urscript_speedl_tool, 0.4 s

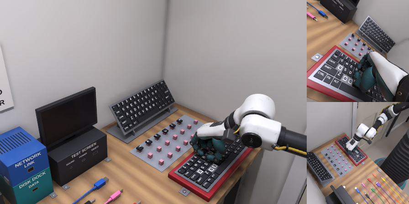R 178 535 630, 0 100 0, -77 0 64, 4, tips 18 32 107, 18 59 108, 7 44 66, -10 41 59, -22 40 54. Base. Camera 1360, 3 49 87, 100 -5 0

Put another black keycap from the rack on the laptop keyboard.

speedl(in_tool([-0.001, 0.004, 0.003, 0.00, 0.00, 0.00]), a=5)
rq_move(255)
set_thumb([0.000, 0.000, 0.000])
set_index([0.000, 0.000, 0.000])
set_middle([0.000, 0.000, 0.000])
set_ring([0.000, 0.000, 0.000])
set_little([0.000, 0.000, 0.000])
set_base([0.000, 0.000, 0.000])
